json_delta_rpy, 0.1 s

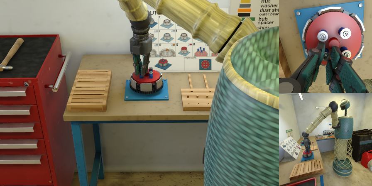R 597 -662 115, 0 1 -100, -100 9 0, 14. Base. Camera 103 688 895, 30 -80 -53, -94 -34 -3

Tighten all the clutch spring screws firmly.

{"arm": {"rotation": {"roll": 0.0, "pitch": 0.1, "yaw": -0.3}, "grip": 0.00}}
